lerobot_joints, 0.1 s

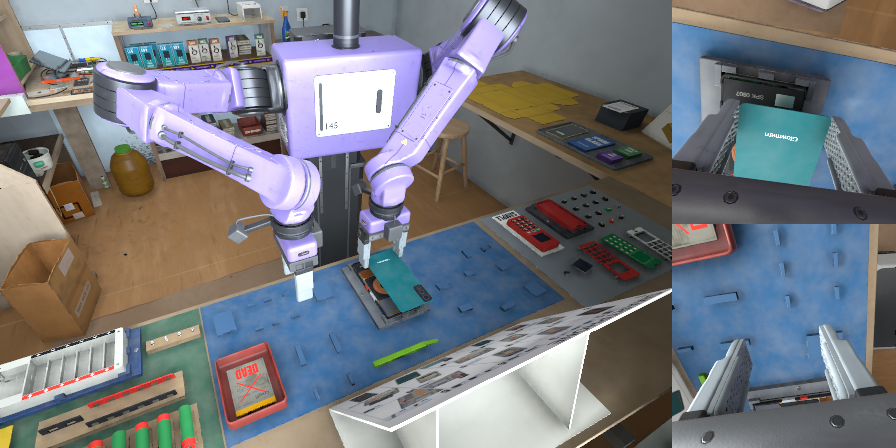R joints 117 51 58 107 76 90 105, 490 -229 115, 0 0 -100, -99 -13 0, 61. L joints 129 -5 44 102 -33 -52 92, 409 -26 50, 0 1 -100, -12 99 1, 76. Torso joints 730. Base. Camera 954 -294 618, -75 22 -62, 28 96 0
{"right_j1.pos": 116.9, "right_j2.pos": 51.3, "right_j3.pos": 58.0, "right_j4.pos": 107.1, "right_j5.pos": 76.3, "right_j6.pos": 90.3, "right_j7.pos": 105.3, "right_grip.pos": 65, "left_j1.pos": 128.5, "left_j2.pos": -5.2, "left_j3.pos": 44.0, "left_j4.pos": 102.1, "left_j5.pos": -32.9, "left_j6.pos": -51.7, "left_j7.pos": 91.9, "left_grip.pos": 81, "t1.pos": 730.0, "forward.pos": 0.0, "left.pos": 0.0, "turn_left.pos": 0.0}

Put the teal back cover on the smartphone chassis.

{"right_j1.pos": 117.0, "right_j2.pos": 51.3, "right_j3.pos": 58.0, "right_j4.pos": 107.1, "right_j5.pos": 76.3, "right_j6.pos": 90.3, "right_j7.pos": 105.3, "right_grip.pos": 65, "left_j1.pos": 127.6, "left_j2.pos": -8.9, "left_j3.pos": 45.1, "left_j4.pos": 100.4, "left_j5.pos": -32.7, "left_j6.pos": -50.8, "left_j7.pos": 93.9, "left_grip.pos": 64, "t1.pos": 729.5, "forward.pos": 0.0, "left.pos": 0.0, "turn_left.pos": 0.0}
